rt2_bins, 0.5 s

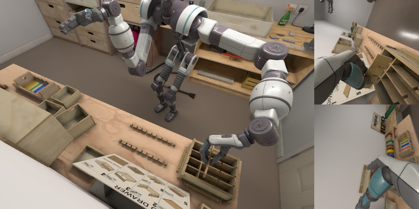R 731 -37 539, 72 69 8, 67 -67 -32, 119, tips 21 -14 152, 30 130 154, 6 130 155. L 635 771 170, 55 16 -82, -29 96 0, 1, tips 22 -48 153, 30 -68 154, 6 -69 154. Base. Camera 982 757 849, -46 -44 -77, -71 70 3

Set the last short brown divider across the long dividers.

0 128 128 128 128 128 128 0 128 128 128 128 128 128 128 128 128 108 183 116 128 128 127 255 128 128 128 128 128 128 128 128 128 128 128 128
